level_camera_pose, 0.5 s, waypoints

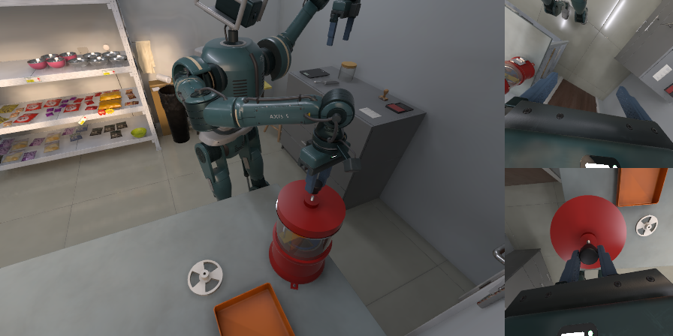R 166 416 412, 0 100 0, -84 0 -54, 32. L 325 208 972, 0 100 0, 70 0 72, 110. Base. Camera 775, 1 66 75, 100 -1 0
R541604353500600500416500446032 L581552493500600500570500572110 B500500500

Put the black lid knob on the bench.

R526600361500600500404500471000
